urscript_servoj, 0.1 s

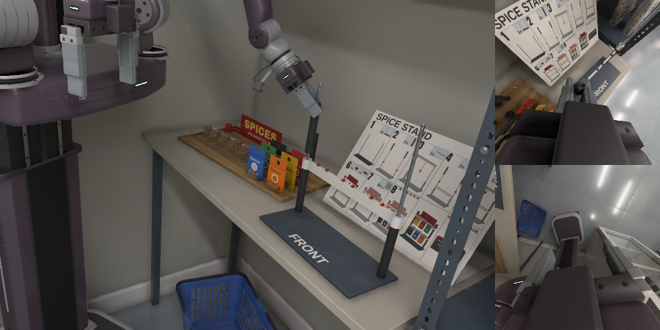R joints 0 -5 3 135 1 47 0, 298 -187 418, 1 1 -100, 0 -100 -1, 94. L joints 26 5 52 103 -33 -27 15, 479 330 297, 71 7 -70, 10 -99 1, 19. Torso joints 859. Base. Camera 795 -683 601, -40 82 -41, 88 47 10
servoj([-0.0038, -0.0868, 0.0446, 2.3639, 0.0102, 0.8123, -0.0025]) # right
rq_move(0) # right
servoj([0.4522, 0.0846, 0.9130, 1.7975, -0.5681, -0.4765, 0.2701]) # left
rq_move(204) # left
set_torso([0.859])
set_base([0.000, 0.000, 0.0000])

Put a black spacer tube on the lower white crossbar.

servoj([-0.0065, -0.0872, 0.0449, 2.3644, 0.0091, 0.8133, 0.0008]) # right
servoj([0.4560, 0.1205, 0.9536, 1.7624, -0.5290, -0.5111, 0.2264]) # left
rq_move(255) # left
set_base([0.000, 0.000, 0.0006])
